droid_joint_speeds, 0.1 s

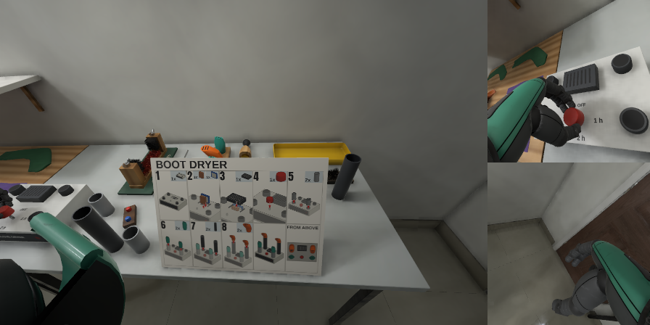R joints 90 93 -76 128 -120 82 -109, 437 -396 234, -1 1 -100, 82 -57 -1, 68, tips 15 5 124, 23 88 126, 6 88 125, -10 40 66, -21 39 60. L joints 143 127 -98 55 67 -65 -25, 100 859 116, 0 -2 -100, -65 -76 1, 25, tips 16 -26 124, 23 -66 125, 6 -66 125, -10 -43 56, -22 -42 51. Torso joints 238. Base. Head 27 33. Camera 137 40 539, 66 38 -64, 45 -89 -6

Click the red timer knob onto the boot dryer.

[0.00, 0.00, 0.00, 0.00, 0.00, 0.00, 0.00, 0.29, 0.000, 0.000, 0.000, 0.000, 0.000, 0.000, 0.000, 0.000, 0.000, 0.000, 0.000, 0.000, 0.000, 0.000, 0.000, 0.00, 0.00, 0.00, 0.00, 0.00, 0.00, 0.00, 0.89, 0.000, 0.000, 0.000, 0.000, 0.000, 0.000, 0.000, 0.000, 0.000, 0.000, 0.000, 0.000, 0.000, 0.000, 0.000, 0.000, 0.000, 0.000, 0.00, 0.00, 0.00]
